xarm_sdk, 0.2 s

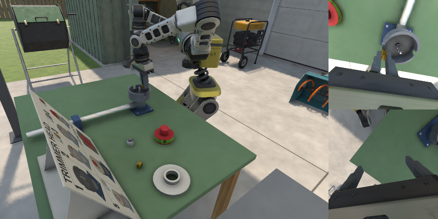R 341 14 229, 0 0 -100, 0 100 0, 110. L 302 315 156, -12 -7 -99, 53 -85 0, 12. Base. Camera 295 1185 553, -9 -85 -52, -100 7 6
right.set_servo_cartesian([341.4, 13.7, 229.0, 180.0, 0.0, -180.0])
right.set_gripper_position(850)
left.set_servo_cartesian([302.1, 315.1, 156.2, -179.9, 8.3, 31.9])
left.set_gripper_position(93)
base.move(0.0, 0.0, 0.0)

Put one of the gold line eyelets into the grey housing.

left.set_servo_cartesian([301.2, 316.2, 142.4, -180.0, 8.2, 31.9])
left.set_gripper_position(0)
